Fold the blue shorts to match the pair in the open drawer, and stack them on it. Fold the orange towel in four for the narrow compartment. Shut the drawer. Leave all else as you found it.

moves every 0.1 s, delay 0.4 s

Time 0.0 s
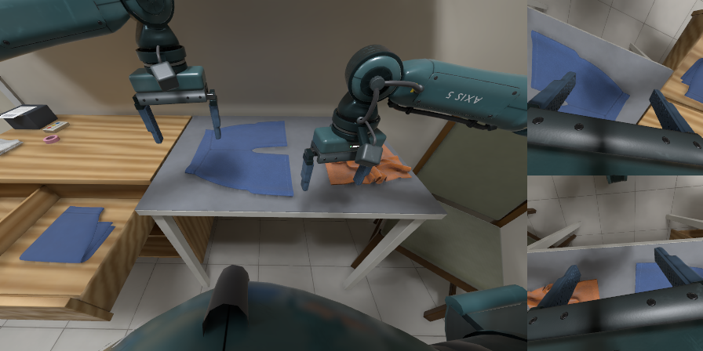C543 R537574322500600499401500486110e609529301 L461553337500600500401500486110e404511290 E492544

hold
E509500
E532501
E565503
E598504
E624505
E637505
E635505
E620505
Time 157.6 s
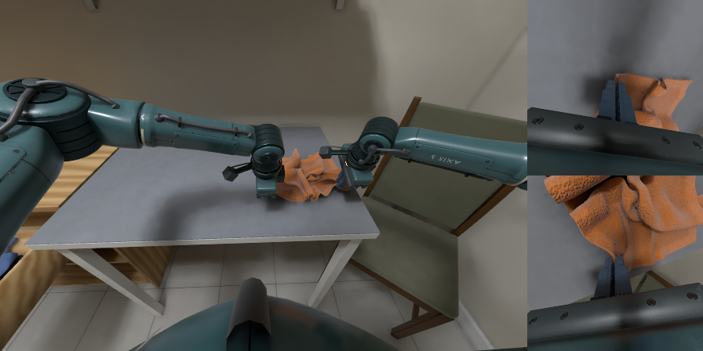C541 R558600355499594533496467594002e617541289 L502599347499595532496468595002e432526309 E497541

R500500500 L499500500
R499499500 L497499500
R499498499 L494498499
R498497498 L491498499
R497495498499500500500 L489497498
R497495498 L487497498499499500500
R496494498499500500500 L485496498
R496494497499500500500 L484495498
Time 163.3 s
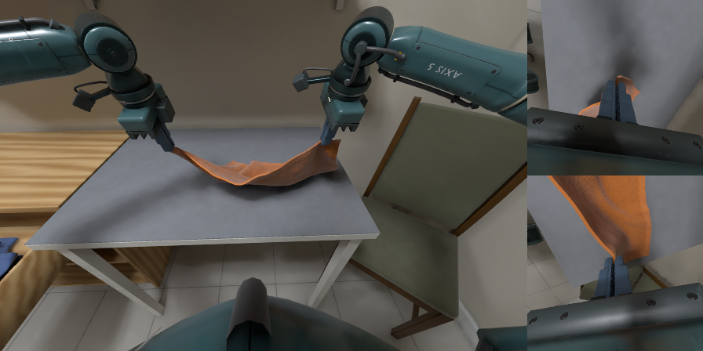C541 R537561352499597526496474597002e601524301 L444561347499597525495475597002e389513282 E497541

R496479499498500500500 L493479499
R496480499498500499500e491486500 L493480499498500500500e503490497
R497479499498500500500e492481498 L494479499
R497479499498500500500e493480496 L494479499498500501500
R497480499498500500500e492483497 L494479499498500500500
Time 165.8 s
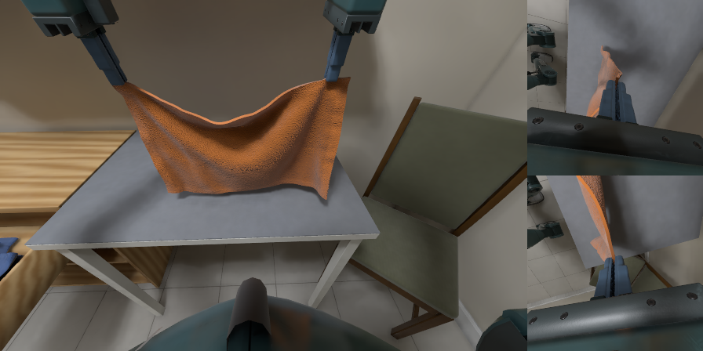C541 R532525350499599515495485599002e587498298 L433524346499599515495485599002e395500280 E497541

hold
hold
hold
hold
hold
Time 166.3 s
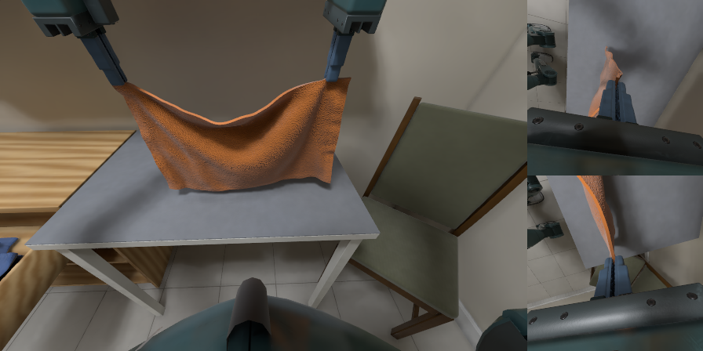C541 R532525350499599515495485599002e587498298 L433524346499599515495485599002e395500280 E497541

hold
hold
hold
hold
hold
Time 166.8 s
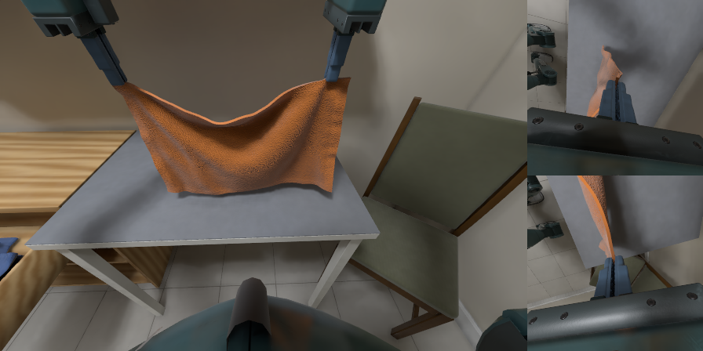C541 R532525350499599515495485599002e587498298 L433524346499599515495485599002e395500280 E497541

hold
hold
hold
hold
hold
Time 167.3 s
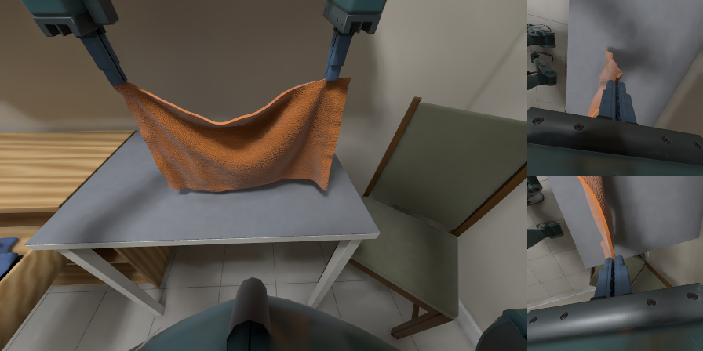C541 R532525350499599515495485599002e587498298 L433524346499599515495485599002e395500280 E497541

hold
hold
hold
hold
hold
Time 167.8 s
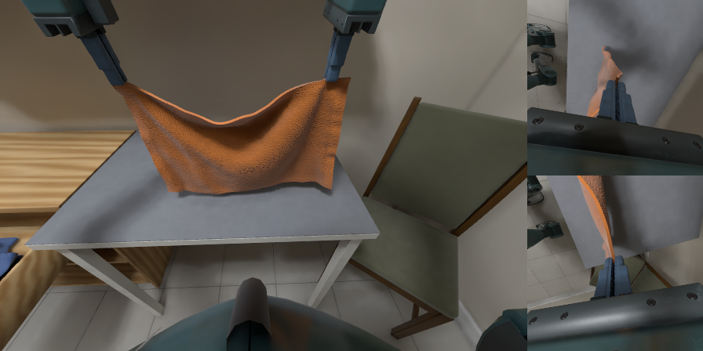C541 R532525350499599515495485599002e587498298 L433524346499599515495485599002e395500280 E497541

hold
hold
hold
hold
hold
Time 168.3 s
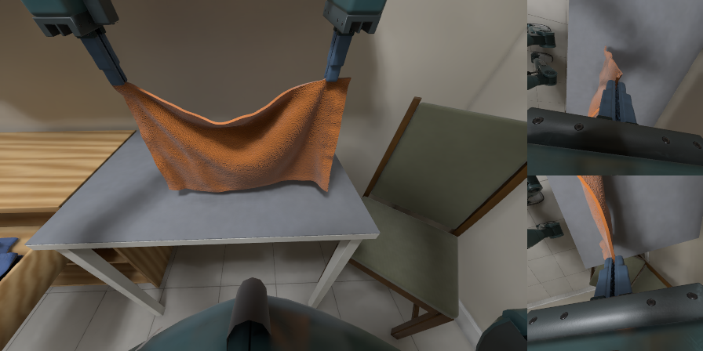C541 R532525350499599515495485599002e587498298 L433524346499599515495485599002e395500280 E497541

hold
hold
hold
hold
R500500499499500500500 L499500499499500500500
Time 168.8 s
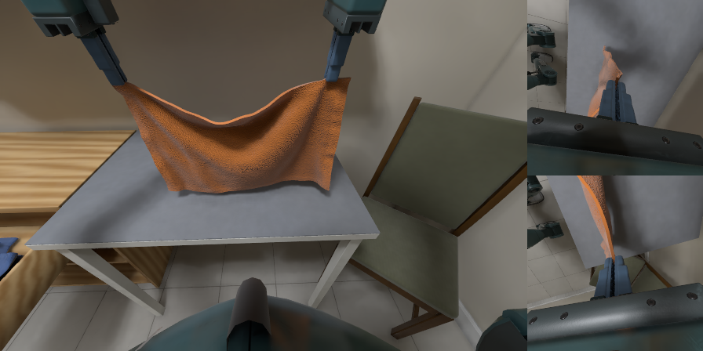C541 R532525350499599515495485599002e587498298 L433524346499599515495485599002e395500280 E497541

R501500498 L499500497
R502500495498500500500 L498501495498500500500
R503501493497500500500e502495496 L498501493498500500500
R503502492497500499500e503494494 L497502492497500500500
R504502492497500499500e503496495 L497503491496500500500
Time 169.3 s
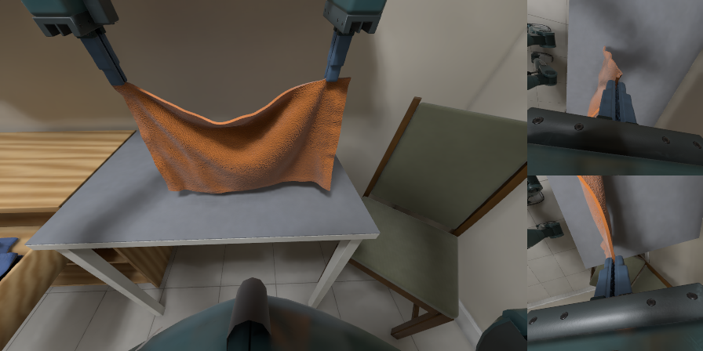C541 R532525350499599515495485599002e587498298 L433524346499599515495485599002e395500280 E497541

R504504493496500500500e504499497 L496504492496500500500
R504505494496500500500 L496505493496500500500
R504505494496500500500 L496505494496500499500
R503506495496500500500 L497506495496500499500e499499498
R503507497496500500500 L498507497496500500500e500497497
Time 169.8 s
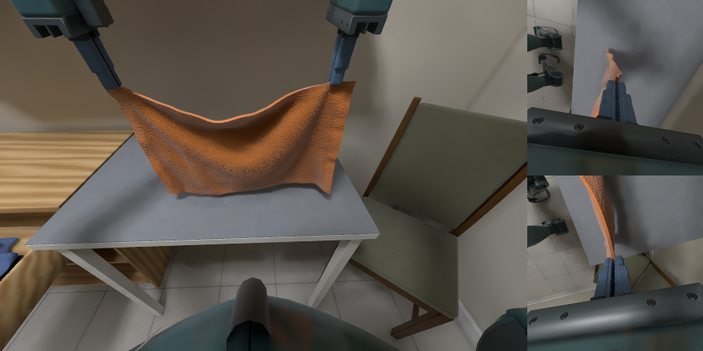C541 R533526347500599511495489599002e588497296 L432525342499599511495489599002e394501279 E497541

R502508498496500500500 L498507498497500500500e501497498
R502508499496500500500 L499508498497500500500
R501508500497500499500 L499508499497500500500
R500508502497500499500 L499509502497500500500
R500510505497500500500 L499510505497500500500
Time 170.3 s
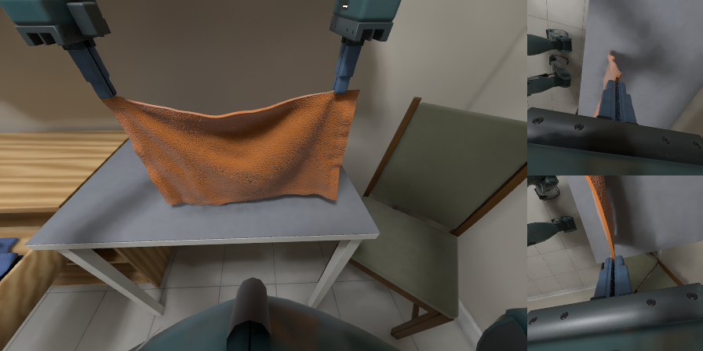C541 R535529344500600504495496600002e590498296 L430528339500600504495496600002e392501278 E497541

R500512508 L499512509497500500500
R499513511498500500500 L500513511497500500500
R499513513 L500514512
R499514514499500500500 L499514513
R500513513 L499513513
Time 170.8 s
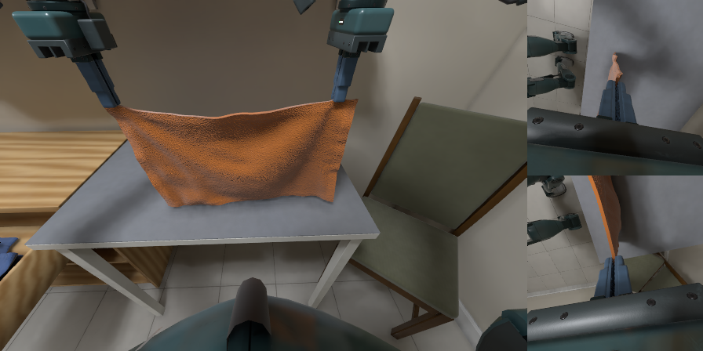C541 R536533345500600498495502600002e590500298 L429533340500600498495502600002e393502279 E497541

R500513513 L499512514501500500500
R499513514502500500500 L499513514502500500500
R499514515503500500500 L499513515503500500500
R499513516504500500500 L500513515504500500500e502503504
R500513516504500500500 L500513516504500500500e503502504
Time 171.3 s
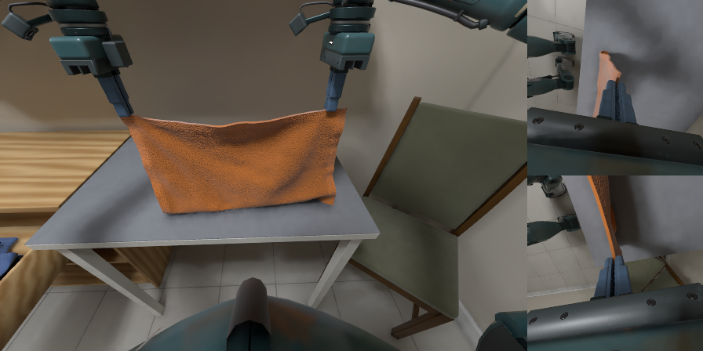C541 R535541351500600495495505600002e587504302 L429540346500600496495504600002e395505284 E497541

R499513516505500500500 L499514516505500501500
R499513517505500500500 L499514517505500501500
R499514517505500500500 L499513517505500500500
R499514517505500501500 L499513517505500500500
R499513517506500501500 L499513517506500500500
